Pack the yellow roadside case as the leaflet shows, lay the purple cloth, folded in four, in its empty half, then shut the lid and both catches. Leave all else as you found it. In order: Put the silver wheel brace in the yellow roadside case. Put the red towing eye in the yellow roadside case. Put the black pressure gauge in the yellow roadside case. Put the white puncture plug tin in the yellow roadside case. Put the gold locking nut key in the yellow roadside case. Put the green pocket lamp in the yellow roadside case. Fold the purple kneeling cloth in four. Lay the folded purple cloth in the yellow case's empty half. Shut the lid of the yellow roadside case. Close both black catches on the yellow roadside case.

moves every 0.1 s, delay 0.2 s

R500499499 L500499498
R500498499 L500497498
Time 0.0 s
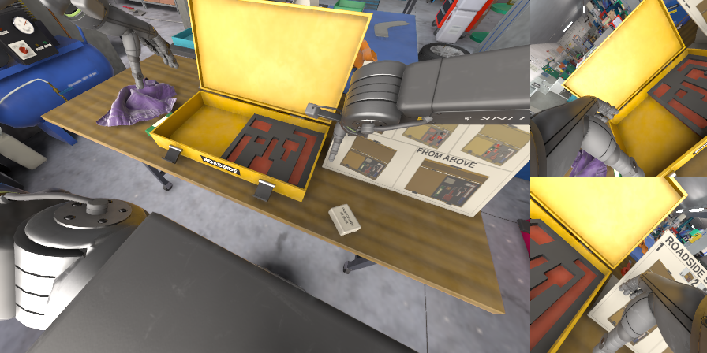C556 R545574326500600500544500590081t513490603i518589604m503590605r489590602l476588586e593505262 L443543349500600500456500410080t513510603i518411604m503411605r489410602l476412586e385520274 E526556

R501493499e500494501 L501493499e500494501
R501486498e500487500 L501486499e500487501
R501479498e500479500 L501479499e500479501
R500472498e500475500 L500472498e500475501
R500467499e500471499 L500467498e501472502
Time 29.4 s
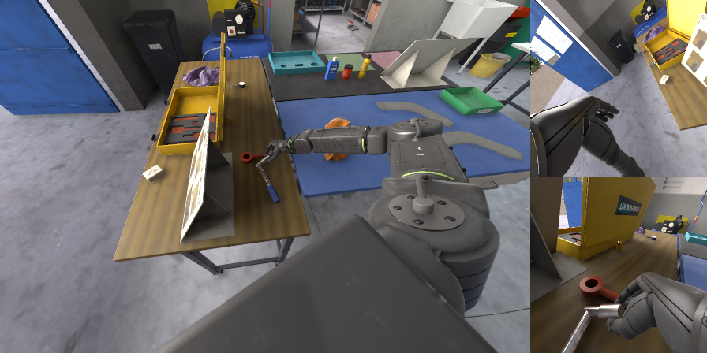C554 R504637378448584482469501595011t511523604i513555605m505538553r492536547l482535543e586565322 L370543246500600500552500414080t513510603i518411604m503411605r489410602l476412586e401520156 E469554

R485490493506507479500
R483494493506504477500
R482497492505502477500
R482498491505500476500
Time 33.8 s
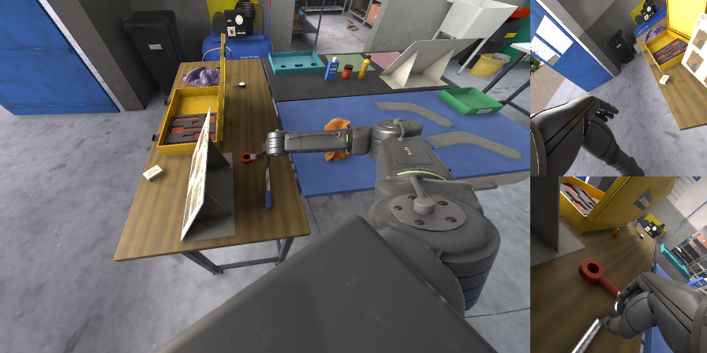C554 R503634371500600500479500598015t516521604i513559605m506538554r492536548l482535544e578568326 L370544246500600500552500414080t513510603i518411604m503411605r489410602l476412586e401520156 E469554

Rm500499506r500498503l501499504
Rr500499503l500500502
Rm500500502r500500502
Rr500500502l500500501
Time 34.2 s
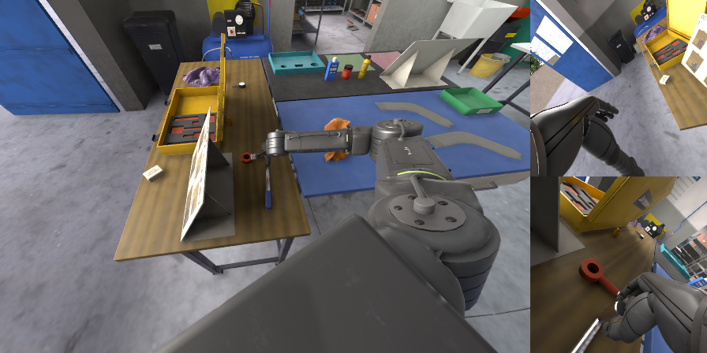C554 R503634371500600500479500598023t514515604i512565605m506537560r492533552l482534548e578568326 L370544246500600500552500414080t513510603i518411604m503411605r489410602l476412586e401520156 E469554

Rm500500501r500501502l501499502
hold
hold
Rr500500501
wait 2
R501500500500496500500
R501499500501492501500
R501499499501486501500
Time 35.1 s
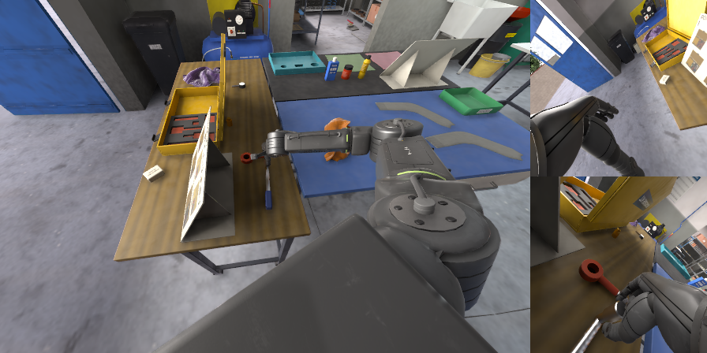C554 R503634371500600500479500598023t513515604i512565605m505537562r492534556l482533550e578568326 L370544246500600500552500414080t513510603i518411604m503411605r489410602l476412586e401520156 E469554

R501499499502480502500
R502499499502473503500
R502499499502469504500
R502499499502466504500
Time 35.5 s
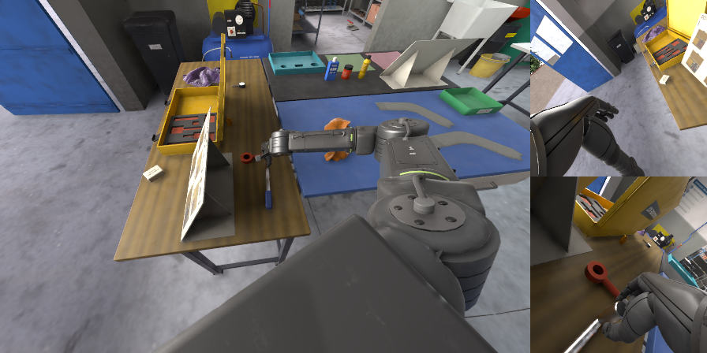C554 R503634372499600501463499593024t513515604i512565605m505537562r492534556l482533550e580567326 L370544246500600500552500414080t513510603i518411604m503411605r489410602l476412586e401520156 E469554

R501499499503466504500
R502499500503466504500
R501499499503466505500
R502499500503466505500
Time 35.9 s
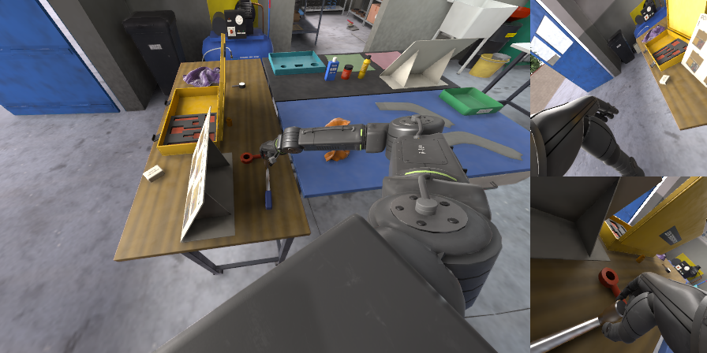C554 R503634371494600502432495573024t513515604i512565605m505537562r492534556l482533550e584564324 L370544246500600500552500414080t513510603i518411604m503411605r489410602l476412586e401520156 E469554

R502498501504466504500
R501498502504466504500
R500498501504466505500
R499498500503467505500e490514503
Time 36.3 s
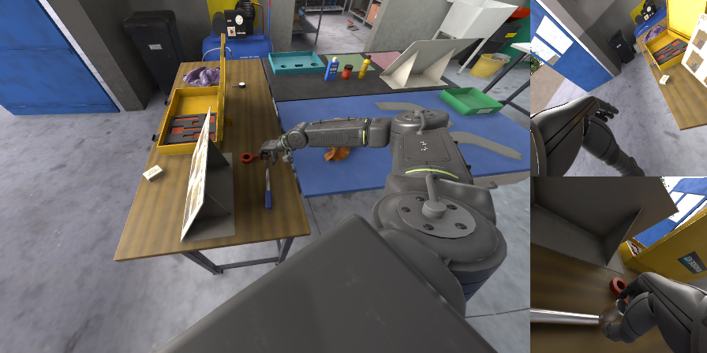C554 R504635371490599502410490542024t513515604i512565605m505537562r492534556l482533550e585561324 L370544246500600500552500414080t513510603i518411604m503411605r489410602l476412586e401520156 E469554

R499497499502470505500
R499497499502476504500
R500498499502483503500t499502501i500497500
R500499499501490502500t499504501i500495500
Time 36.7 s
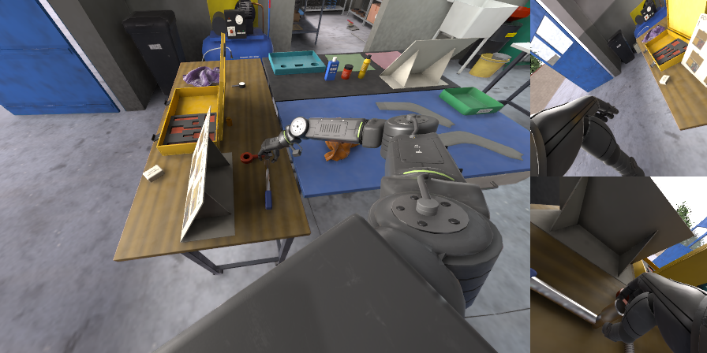C554 R503634372485599500401485508024t513515604i512565605m505537562r492534556l482533550e582564325 L370543246500600500552500414080t513510603i518411604m503411605r489410602l476412586e401520156 E469554

Rt499505500i500495500
Rt500505500i500495500
Rt500505500i500495500
Rt500504500i500494500
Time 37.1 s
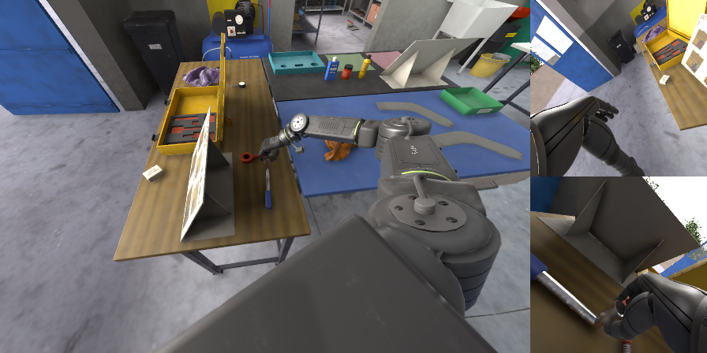C554 R503634372483598499402483496017t512519605i513560605m506537562r492534556l482533550e580566326 L370543246500600500552500414080t513510603i518411604m503411605r489410602l476412586e401520156 E469554

Rt500500499i500494500
Rt500502499i500498499
Rt501508498i501494498m500500499r500500499l500500499
R501499499t502514497i502490497m500500497r500500497l500500498
Rt502515496i502487496
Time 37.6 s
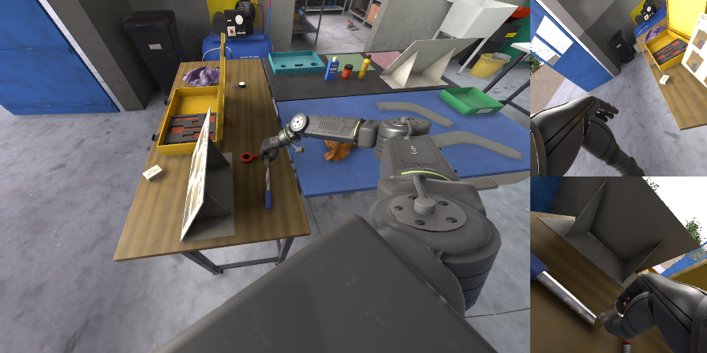C554 R503634372483598499402483496013t512520604i512555605m506537562r492534556l482533550e580566326 L370543246500600500552500414080t513510603i518411604m503411605r489410602l476412586e401520156 E469554

Rm500500497r500500498l501500498
Rt501513497m500500497r500500498l501500498
Rr500500498
Rt501509498i502491497m500500497r500500498l500500498
Rt501505499i501494499r500500498l500500498
R500499499
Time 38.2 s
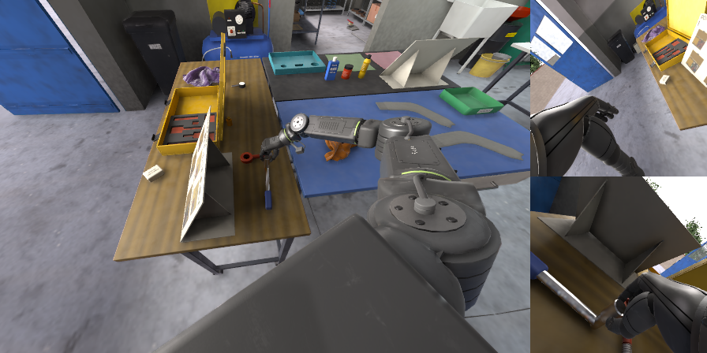C554 R503634371483599499402483496010t512523604i513555605m506537557r492534551l483533546e580566325 L370543246500600500552500414080t513510603i518411604m503411605r489410602l476412586e401520156 E469554

R498499499500500496500r500501499l500501499
R495499499501500492500i501493498
R490499498501499485500
R486499498501500480500
R484500498501500477500t501508498r499501500
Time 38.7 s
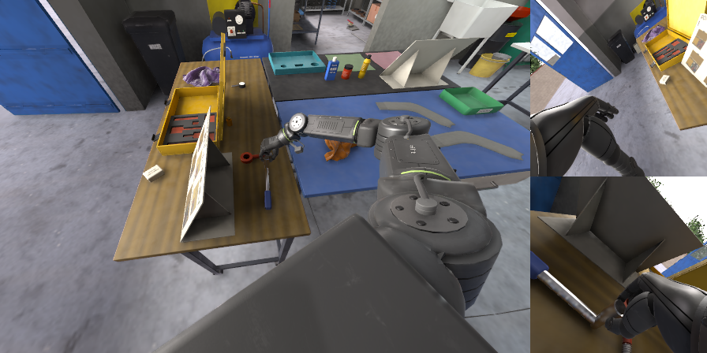C554 R503634371486599499401486496011t512522604i513555605m506537555r492534549l482534545e579566326 L370543246500600500552500414080t513510603i518411604m503411605r489410602l476412586e401520156 E469554

R483500499501500476500t502510498i501494499r499501499
R483501499502500475500t502512497i501493498m500501499l500501499e462487516
R484502499502500475500t502513497i501492498r500501498e457488516
R484505499502500475500t502514496i501491497m500501498e453490514
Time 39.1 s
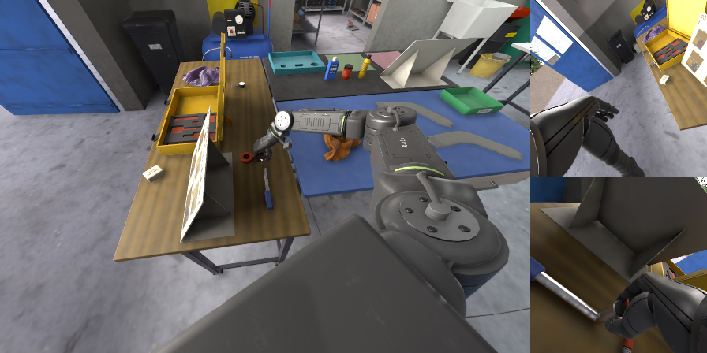C554 R499634371509600500401509495011t512521605i513553605m506537555r491535549l482534544e571562331 L370543246500600500552500414080t513510603i518411604m503411605r489410602l476412586e401520156 E469554

R485506500502500476500t502515496i501490497l500500499
R488506500502500479500
R491506500501500483500
R495504500501500490500i502489497
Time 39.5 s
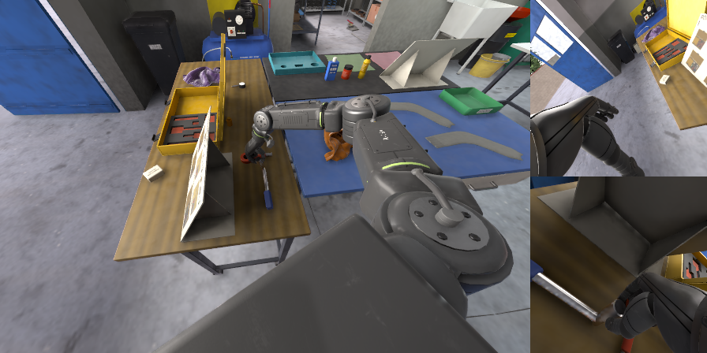C554 R494635371536593501407536496010t513523604i513553605m506538553r491536547l482535543e557559336 L370543246500600500552500414080t513510603i518411604m503411605r489410602l476412586e401520157 E469554

hold
hold
R502501499500500500500
Rt501512497
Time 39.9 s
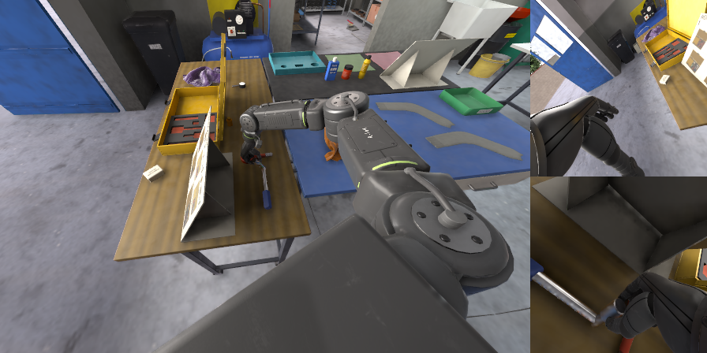C554 R492636371550587502414550496010t513524604i513554605m506538553r491536547l482535543e549559337 L370544246500600500552500414080t513510603i518411604m503411605r489410602l476412586e401520156 E469554

hold
R503501499
R507501499
R510500500
R512500500
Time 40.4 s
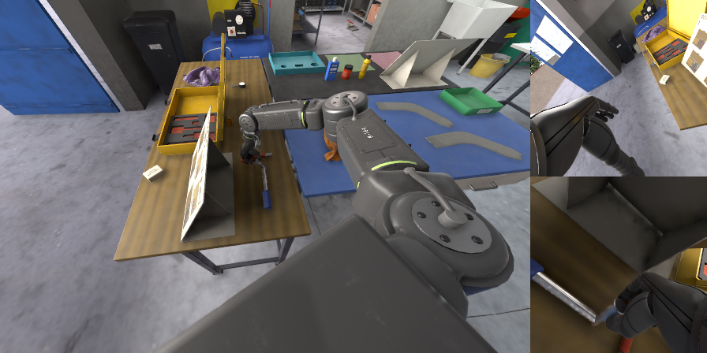C554 R492636371551586502414551496010t513524604i513554605m506538553r491536547l482535543e548559337 L370544246500600500552500414080t513510603i518411604m503411605r489410602l476412586e401520156 E469554

R511501500t501506498i501494498
R507502499t499500500i501500500
R503503499t499499500i500501500
R501503499t499498500i500501500
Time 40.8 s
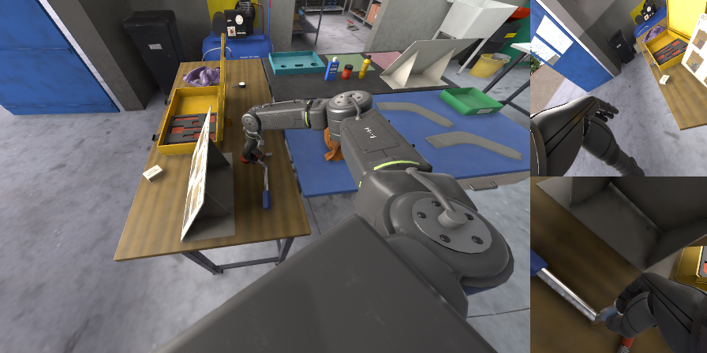C554 R495636371550586502414551497010t513523604i513555605m506538553r491536547l482535543e551558337 L371544246500600500552500414080t513510603i518411604m503411605r489410602l476412586e401520156 E469554

R499503499t500498500i500501500
R498504499t500497500i500502500
R497505498t500492500i500508499m500499503r500500501l500499503
R496507498t500490500i500512499m500500505r500498505
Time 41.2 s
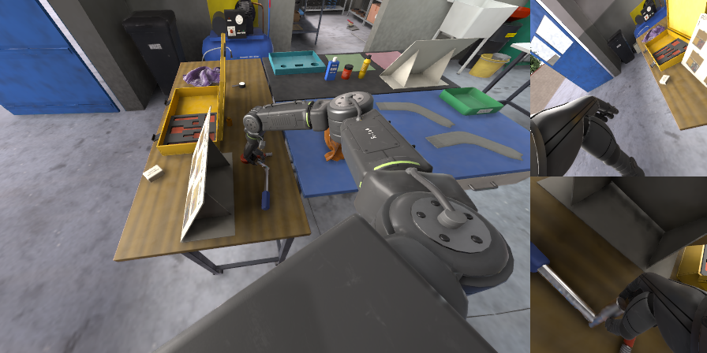C554 R495637371550586502414550496014t512521604i513558606m506538553r491536547l482535543e551559337 L371543246500600500552500414080t513510603i518411604m503411605r489410602l476412586e401520156 E469554

R494507499i500511499m500500505r500499504l501499505
R493507499i500507500m499500505
R491505499t500498500m499499504r500500502l500500502
R489503499m500499503l500500501
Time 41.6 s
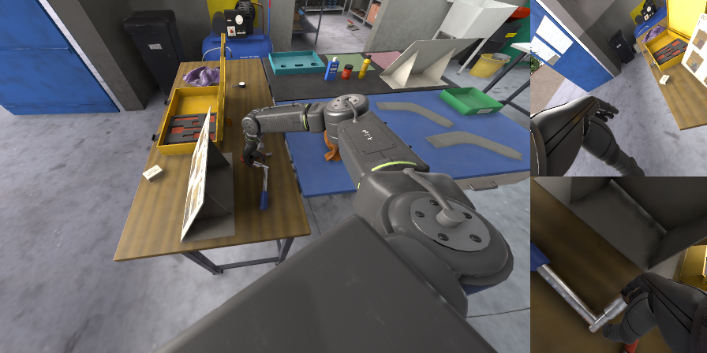C554 R494639371550586502414550496029t512512604i513571605m506538557r492534551l482534546e549560337 L371543246500600500552500414080t513510603i518411604m503411605r489410602l476412586e401520156 E469554

R487501499i500497500m500500502r500500502l500500501
R486500499i500496500r500500502
R489495499500500503500i500496500
R494485499500499507500i500497500l500500501
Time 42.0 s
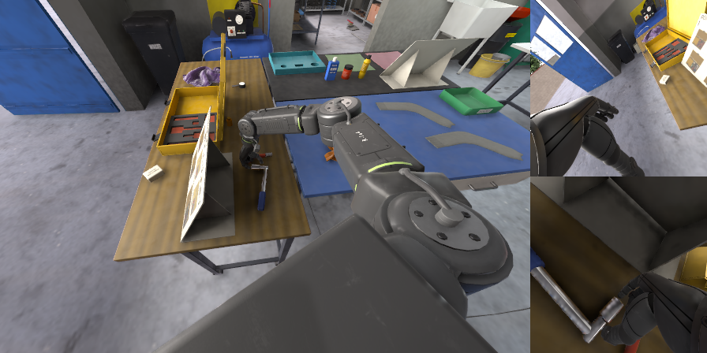C554 R490641371550586502414550496032t512510604i513573605m505537562r492534553l482534549e545562336 L371543246500600500552500414080t513510603i518411604m503411605r489410602l476412586e401520156 E469554

R500476497499498512500r500500501
R506470495498497516500
R514471487496496519500l501499500e546490497
R522477476494495521500e557493491
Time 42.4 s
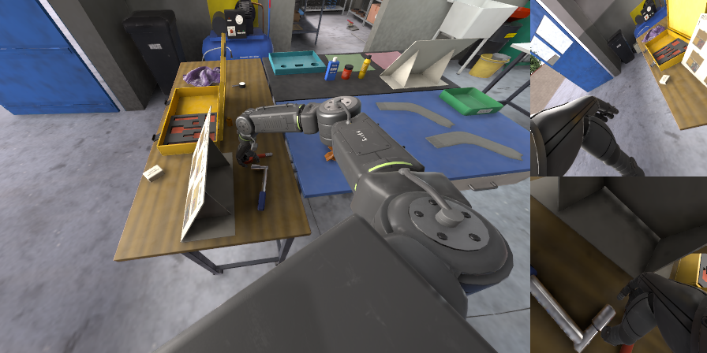C554 R487637371545589502411545495030t512510604i513569605m505537562r492534555l482534550e547561337 L371544246500600500552500414080t513510603i518411604m503411605r489410602l476412586e402520156 E469554

R530484465492494522500
R534488459492494522500
R533490461492494520500
R528492467493495517500
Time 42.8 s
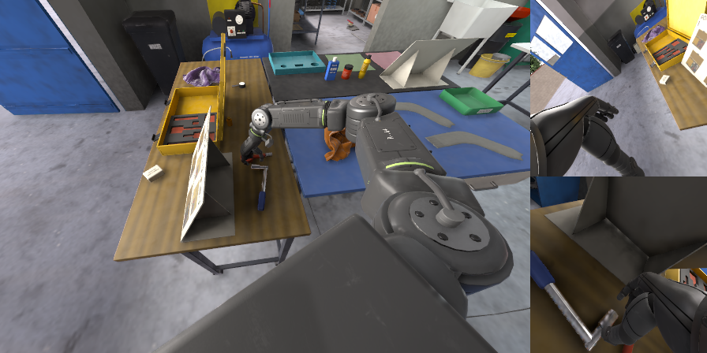C554 R492630364524597500404524488030t512510604i513569605m505537562r492534555l482533550e564558334 L371543246500600500552500414080t513510603i518411604m503411605r489410602l476412586e401520156 E469554

R519495477494496512500
R511497486496498507500
hold
hold
